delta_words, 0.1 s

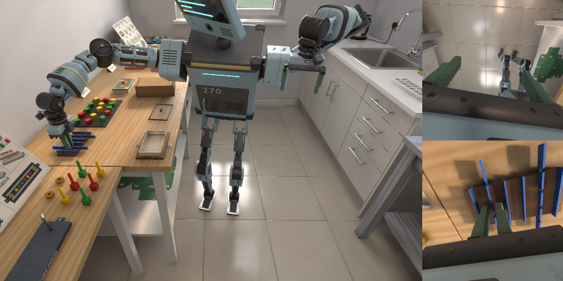R -613 644 817, -2 100 1, 0 -1 100, 14. L 330 375 826, 0 100 0, -98 0 19, 110. Base. Camera 675, 0 60 80, 100 -1 0

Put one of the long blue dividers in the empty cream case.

R down 5 near 1 tipaway 0 close 3 L right 0 B500500500
